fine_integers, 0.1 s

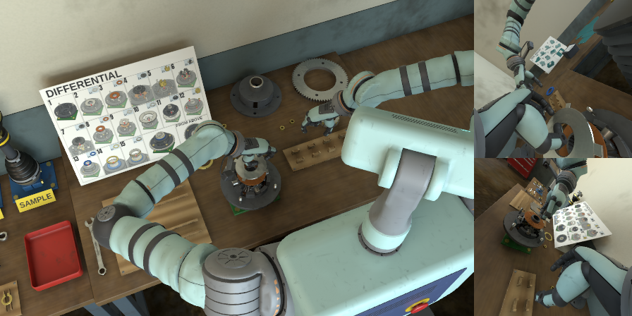R 433 -145 151, 1 0 -100, 51 86 1, 27, tips 13 12 105, 12 67 105, 5 37 62. L 404 25 147, 0 -18 -98, 0 98 -18, 9, tips 15 -23 91, 15 -53 91, 5 -37 56. Base. Camera -156 301 1180, 49 -18 -85, -37 -93 -1
43336,-14502,15146,8233,30231,68,2748,1267,1159,10456,1233,6673,10547,503,3660,6195,40371,2533,14728,-30,-31239,2854,903,1460,-2335,9058,1471,-5335,9124,530,-3660,5640,0,0,0

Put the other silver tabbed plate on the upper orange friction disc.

43277,-14399,15190,8232,30225,55,2708,1285,1111,10455,1233,6692,10548,478,3673,6178,40375,2582,14441,3,-31249,2931,505,1493,-2557,8939,1533,-4921,8975,528,-3659,5665,1,14,2
